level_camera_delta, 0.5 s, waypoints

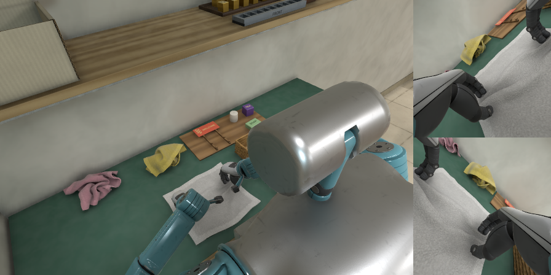R 46 778 600, -1 100 1, -58 -1 82, 36, tips 15 23 124, 21 72 125, 4 76 125. L -118 778 486, -1 100 2, 58 2 -82, 32, tips 16 -26 123, 21 -72 125, 4 -73 125. Base. Camera 794, -4 66 75, 100 6 0

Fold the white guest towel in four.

R500503501500500500473t501510499i500494499m500493499 L500502499500500500498t500497500i500503500m500502501 B500500500
